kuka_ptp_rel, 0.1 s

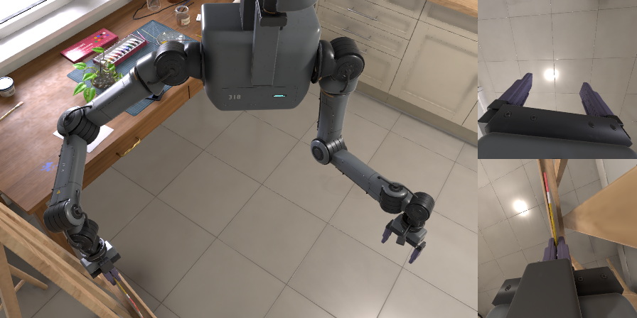R joints 18 61 -24 82 -70 -13 47, 467 -455 108, 22 24 -95, 64 -76 -4, 7. L joints 4 -1 31 101 21 -98 76, 413 459 92, 15 -2 -99, -79 -60 -11, 94. Torso joints 485. Base. Camera 1011 -158 1344, -62 7 -78, 7 100 3

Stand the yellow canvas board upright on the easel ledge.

R: PTP_REL {A1 0.29, A2 -0.13, A3 -0.07, A4 -0.34, A5 -0.28, A6 0.13, A7 -0.06}
R: GRIP(46.9)
